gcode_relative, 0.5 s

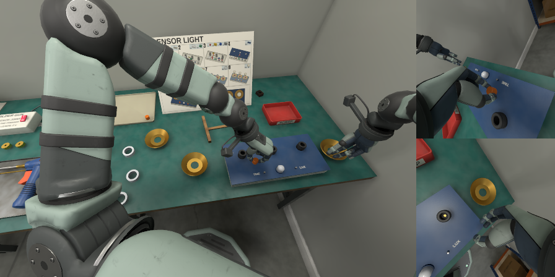R 515 -239 101, -30 47 -83, 43 -71 -56, 26, tips 12 20 104, 20 59 105, 6 58 105, -8 34 55. L 410 -20 84, 1 0 -100, -15 99 0, 6, tips 13 -26 104, 13 -52 105, 6 -38 53, -9 -36 47. Base. Head 22 54. Camera 122 27 546, 54 22 -81, 37 -93 0

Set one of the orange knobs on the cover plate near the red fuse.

T1 G91 G1 X0.2 Y-0.6 Z-0.3 A0.0 B0.0 C0.0 S26.3
T2 G91 G1 X-5.2 Y-35.3 Z-21.0 A-0.3 B-0.1 C-7.5 S0.0
T2 M100 (thumb) 0.8 -0.9 -0.1
